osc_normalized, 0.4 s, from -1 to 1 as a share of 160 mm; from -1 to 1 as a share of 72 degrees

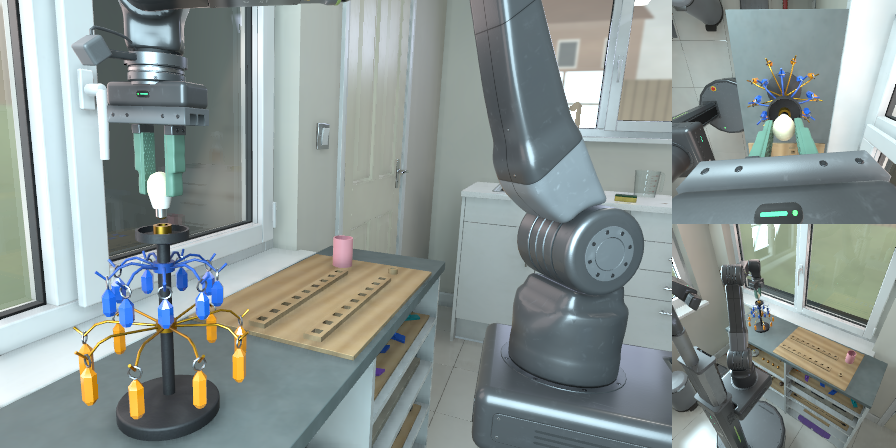R 556 254 309, 0 0 -100, 100 3 0, 29. Base. Camera 153 710 381, 34 -92 -19, -93 -36 3

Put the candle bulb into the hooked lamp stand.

[-0.003, -0.015, 0.001, 0.000, 0.000, 0.000, 0.52, 0.000, 0.000, 0.000]
